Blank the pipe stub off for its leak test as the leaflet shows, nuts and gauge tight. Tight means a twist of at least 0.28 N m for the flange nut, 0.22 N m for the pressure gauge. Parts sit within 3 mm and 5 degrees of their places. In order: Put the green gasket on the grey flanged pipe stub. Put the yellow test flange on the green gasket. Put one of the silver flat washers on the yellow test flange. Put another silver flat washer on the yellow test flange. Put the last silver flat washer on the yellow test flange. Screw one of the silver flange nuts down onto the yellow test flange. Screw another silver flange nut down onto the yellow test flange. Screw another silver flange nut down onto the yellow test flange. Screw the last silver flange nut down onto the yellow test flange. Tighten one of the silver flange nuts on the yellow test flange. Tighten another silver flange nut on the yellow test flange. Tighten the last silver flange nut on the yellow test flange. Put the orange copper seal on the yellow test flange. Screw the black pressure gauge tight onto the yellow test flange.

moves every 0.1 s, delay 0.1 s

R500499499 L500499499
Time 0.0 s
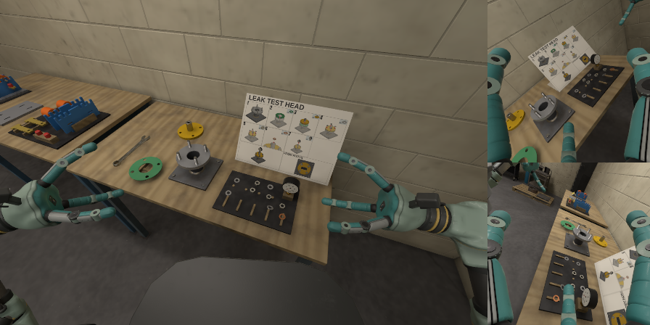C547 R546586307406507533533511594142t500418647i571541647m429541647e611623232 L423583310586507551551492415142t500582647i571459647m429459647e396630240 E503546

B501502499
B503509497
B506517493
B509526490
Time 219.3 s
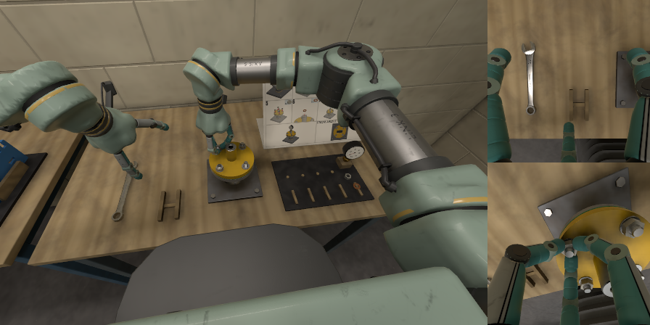C552 R477610351500600500572500431012t500486645i515506646m491509646e545544333 L428590334493588547580477556142t500582647i571459647m429459647e370533275 E492552

R502499498500503500500t501526483m524473475
R501499498500503500500t501526483
R501499498500503500500t501526483i461494472
R501499499500500500500t502526483
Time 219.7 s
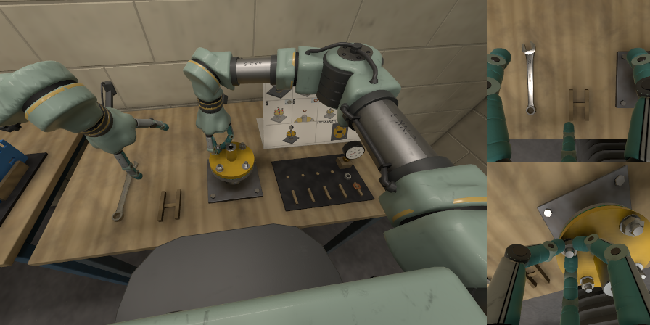C552 R477610351500600500571500429012t500486645i515506646m491509646e545544333 L428590334493588547580477556142t500582647i571459647m429459647e370533275 E492552

Rt502526483i460494472m524472475
Rt502526483
Rt502526483i460494472m524472475
Rt502526483
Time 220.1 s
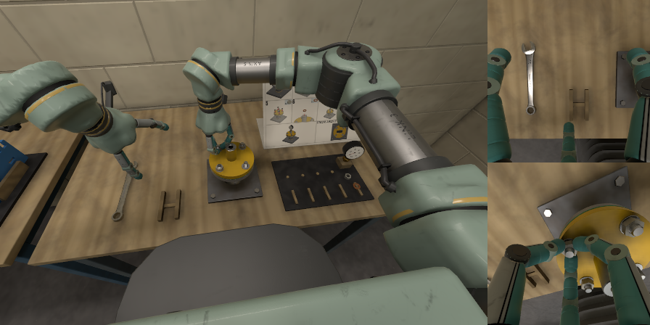C552 R477610351500600500572500430012t500486645i514506646m490509646e544544333 L428590334493588547580477556142t500582647i571459647m429459647e370533276 E492552

Rt502525484i461493472m524473475
R502498498500499501500t501512494i479496489m514488491
R502498498500497501500t500499500i500500501m501500500
R502498498500494501500t500498500i501501500m499501500
R502498499500491500500t500498500i502502500m497501500
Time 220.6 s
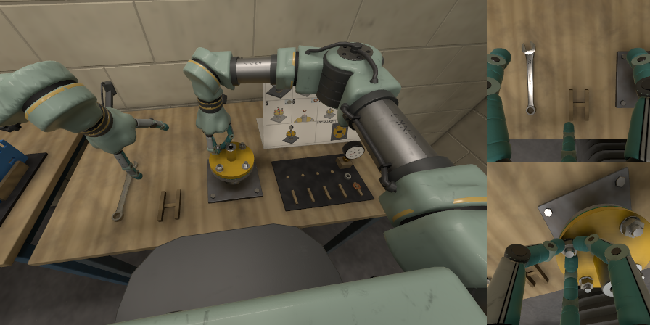C552 R477610351500600500573500432015t500484646i516506647m490510647e545544333 L428590334493588547580477556142t500582647i571459647m429459647e370533275 E492552

R503498499500487500500t500497499i502503499m497501499
R502498500500483500500t500494500i504504500m492503500
R502498499500481500500t500492500i504504500m492502500
R501498499501480500500t500496501
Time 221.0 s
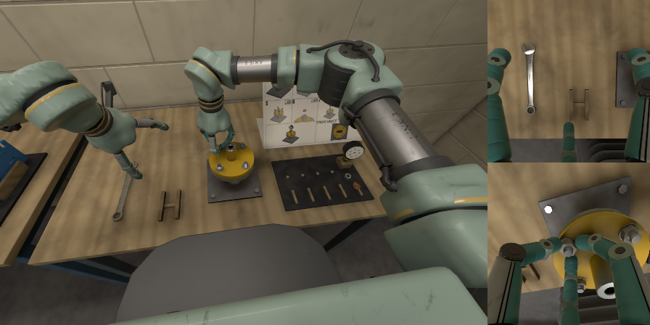C552 R477610351500600500584500446025t500479646i519509646m484512646e545542333 L428590334493588547580477556142t500582647i571459647m429459647e370533276 E492552

R501498499501484500500m497500500
R501499499m498499500
R501499499500497500500
hold
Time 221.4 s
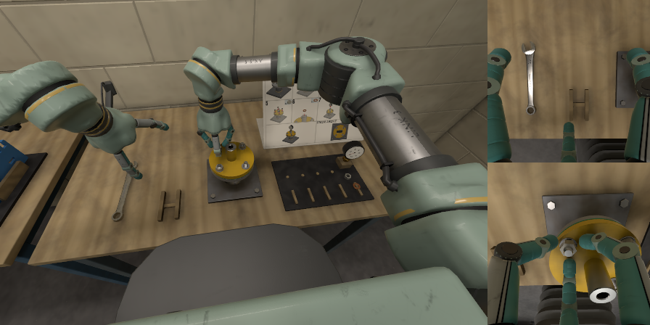C552 R477610351500600501592500461031t500476646i521511646m480513646e545542333 L428590334493588547580477556142t500582647i571459647m429459647e370533276 E492552

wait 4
R500499499
hold
hold
hold
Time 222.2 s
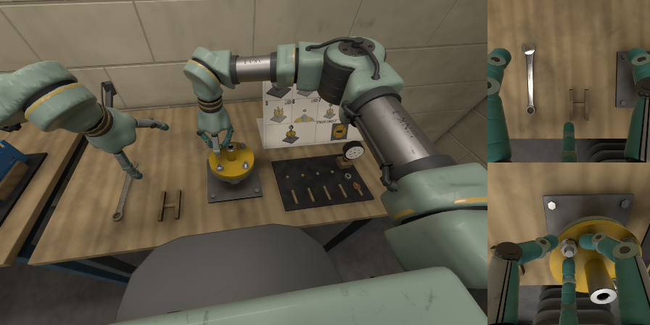C552 R477610351500600500592500462032t500476646i521512647m479512646e544542333 L428590334493588547580477556142t500582647i571459647m429459647e370533276 E492552

Rt500504500i496498500m504498500
hold
R502498499t500504500i496498500
Rt500504500i495498500m504498500
Rt500504500i496498500m504498500
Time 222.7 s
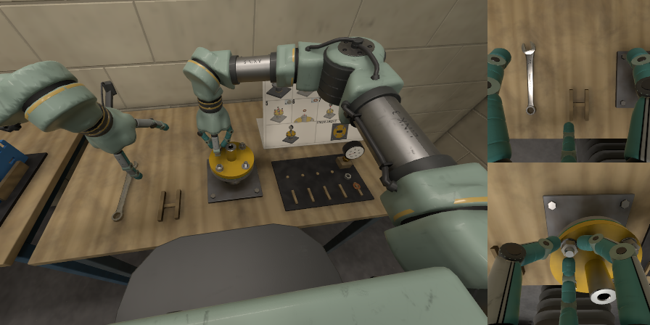C552 R477610351500600500592500462023t500481646i517510647m483510646e545542333 L428590334493588547580477556142t500582647i571459647m429459647e370533276 E492552

Rt500504500i496498500m504498500
R501499499t500505500i495497500m504498500
Rt500499500i500500499m504497500
Rt500506497i491495495m508495496
